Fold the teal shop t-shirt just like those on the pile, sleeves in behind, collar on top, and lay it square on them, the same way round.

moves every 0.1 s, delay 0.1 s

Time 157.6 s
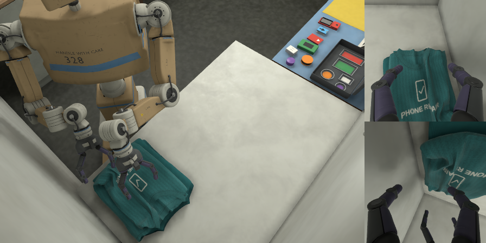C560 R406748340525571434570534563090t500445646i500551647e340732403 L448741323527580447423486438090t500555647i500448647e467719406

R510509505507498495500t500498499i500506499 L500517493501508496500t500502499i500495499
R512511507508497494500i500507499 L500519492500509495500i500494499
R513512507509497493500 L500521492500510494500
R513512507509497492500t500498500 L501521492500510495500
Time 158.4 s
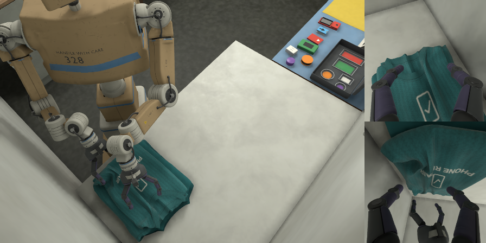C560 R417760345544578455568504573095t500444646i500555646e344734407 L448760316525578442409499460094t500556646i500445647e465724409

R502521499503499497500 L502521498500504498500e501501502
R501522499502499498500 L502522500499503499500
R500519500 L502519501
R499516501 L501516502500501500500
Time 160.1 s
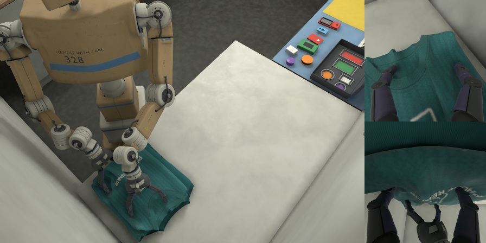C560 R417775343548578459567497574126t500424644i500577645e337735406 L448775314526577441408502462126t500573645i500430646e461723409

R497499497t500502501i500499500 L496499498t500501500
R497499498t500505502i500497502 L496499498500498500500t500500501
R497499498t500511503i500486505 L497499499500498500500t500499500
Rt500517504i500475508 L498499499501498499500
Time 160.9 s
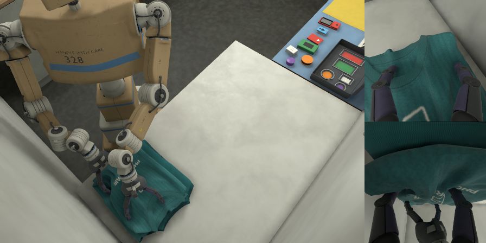C560 R416774341549577459567497574091t500446650i500554652e337735405 L446775312528577442409501458125t500571646i500429646e457720407

Rt500497499i500500499 Lt500501500
Rt500496498i500503498
Ri500504497
Rt500499498i500502497
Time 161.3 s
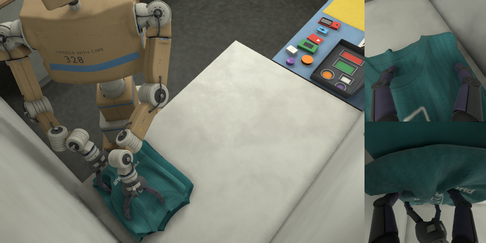C560 R416774341548578459567497574094t500445648i500555651e337735405 L446775312528577442409501458125t500571646i500429646e457720407

Rt500502499i500500498
Ri500499499
Rt500502499i500499499
Rt500501499i500500499
R500499501i500501499
R500498501
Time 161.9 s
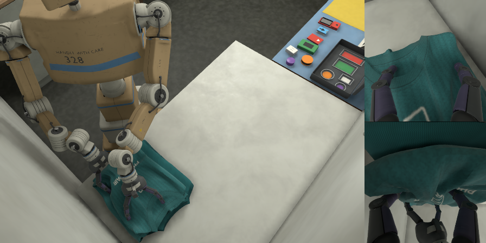C560 R416775341548578459567497574094t500446646i500556647e337735405 L446775312528577442409501458125t500571646i500429646e457720407

hold
R500497502
hold
Lt500500501
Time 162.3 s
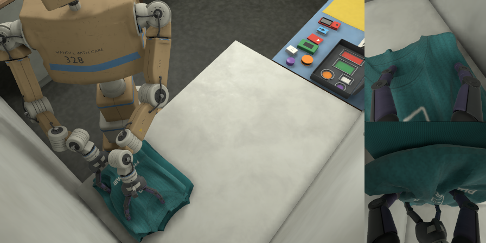C560 R416774341548578459567497574094t500446646i500557647e337735405 L446775312528577442409501458125t500571646i500429646e457720407

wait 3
Ri500501500 Lt500500499
R499499500
hold
Lt500501500
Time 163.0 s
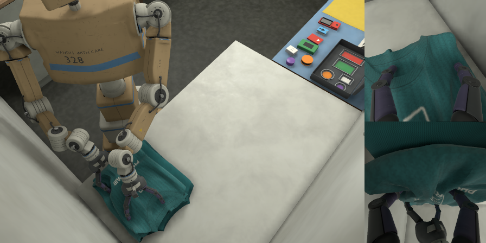C560 R416774341548578459567498574095t500446646i500558647e337735405 L446775312528577442409501458125t500571646i500429646e457720407

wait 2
Rt500499500i500501500
Rt500493501i500505500
Rt500488501i500511500
Rt500484500i500513500
Ri500511499
Rt500493499i500507499
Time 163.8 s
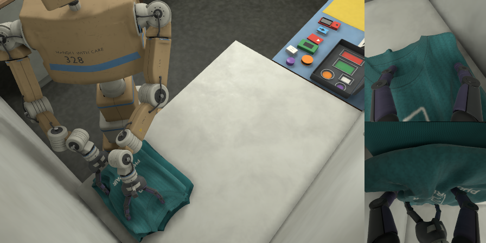C560 R415774341548578459567498574121t500432647i500569647e337735405 L446775312528577442409501458125t500571646i500429646e457720407

Ri500504499
hold
Ri500499500
Rt500501500i500498500
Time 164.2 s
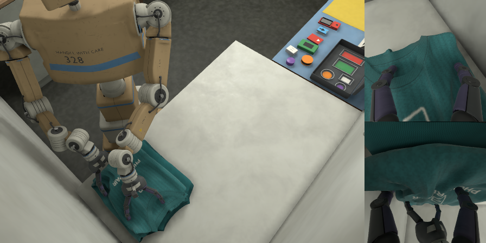C560 R415774341548578459567498574126t500428646i500572646e337735405 L446775312528577442409501458125t500571646i500429646e457720407

hold
hold
Ri500499500
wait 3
R501499501 L501499503
R501499502 L502499503
R502499503 L503500504
R502499504 L503500505t500499500
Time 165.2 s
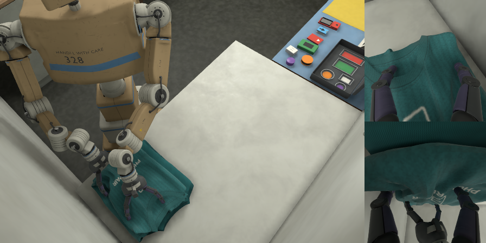C560 R416774341548578459567498574126t500428646i500572646e337735405 L446775312528577442409501458126t500572646i500429646e458721408

R502498504 L503499505
R502498504 L503499505
R502499504
L503500504t500497501
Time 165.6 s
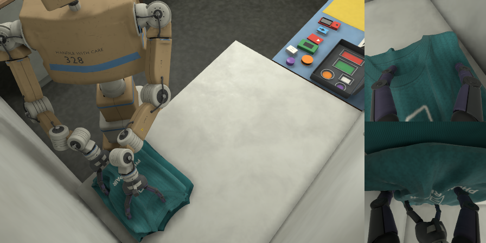C560 R417774342548578459567498574126t500428646i500571646e338735405 L447775313528576442410501457126t500573645i500429646e459722408

R501498502
hold
Lt500496501
hold
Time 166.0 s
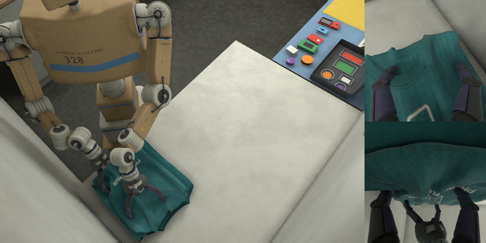C560 R417774343548578459567498574126t500428646i500571646e338735405 L447775313528576442409501457126t500572646i500429646e460723409

hold
Lt500496502
Lt500495502
R499499501 L501499502
R498499500 L501499501
R498499499 L500500500
R498499498 L499500499
R497499497 L499499499
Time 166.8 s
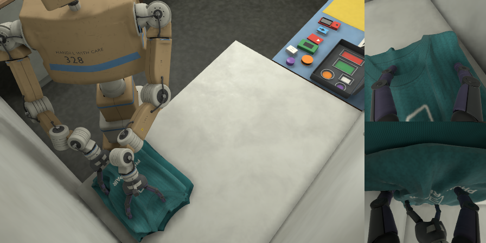C560 R417774342548578459567498574126t500428646i500571646e337735405 L446775313528576442409501458124t500570646i500429646e458722408

L499499499
R498497499 L500498499
R499493500 L500495500t500499500
R499489500 L501490501t500501500
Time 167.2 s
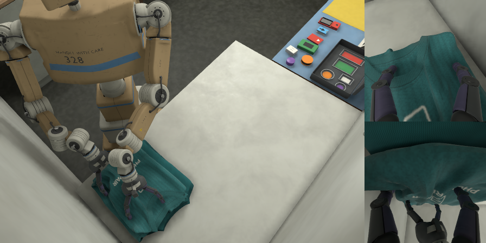C560 R416774341548578459567498574126t500428646i500571646e337735405 L446774312528577442409502458122t500568647i500429646e457721407

R500484501 L501484501
R500481501499501500500 L501479502t500502499
R500479501498501501500 L501474504500498501500t500502499
R498479501497500502500 L501470506500497502500
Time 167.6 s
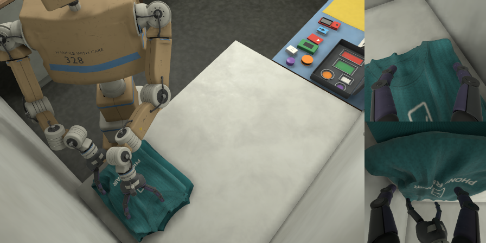C560 R415766341547577458568499574126t500428646i500571646e339734404 L446767312529577443410501457123t500570646i500429646e460720407

R497482501495501502500 L502470507500496502500
R497484502494501503500 L502471508500496503500t500501500
R496485501494501504500 L502472510500495503500
R495484501494502504500 L502471512500494503500
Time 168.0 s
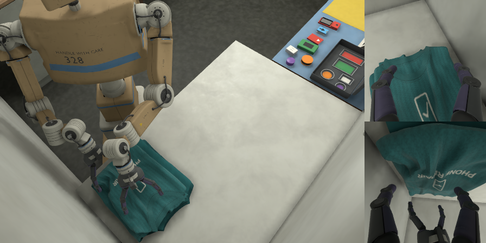C560 R414759341543576451568508573126t500428646i500571646e339733404 L447754316529578444413497452125t500571646i500429646e463720406

R493484500493502504500 L502472514500494504500
R492484500492502504500 L503475515499494504500
R493486500493501503500 L503479513500495504500
R495487501494501503500 L502482511500495503500
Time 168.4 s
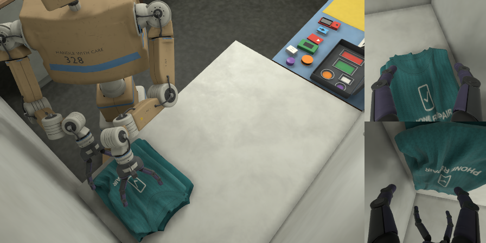C560 R411753340538573442569519569126t500428646i500571646e337733403 L448744321528580446417492445125t500571646i500429646e467719406

R496490500496501502500 L502487509500496502500
R497493500497501502500 L501491507
L500495504500499501500
L500497502
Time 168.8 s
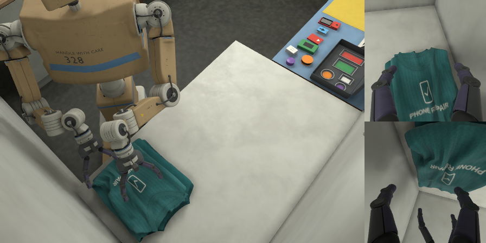C560 R410751340535571438570525567126t500428646i500571646e337732402 L449741324528580447419490442125t500571646i500429646e468719406

hold
hold
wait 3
L499499500
hold
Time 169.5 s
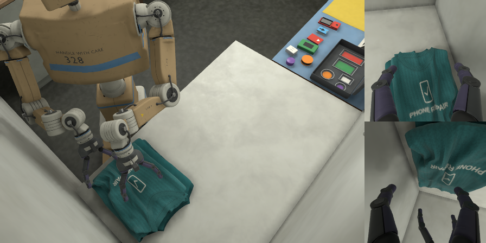C560 R410751340535571439570525568126t500428646i500571646e337732402 L449741323528580447420490442125t500571646i500429646e468719405

L500498501
hold
hold
B496504500
B488514500
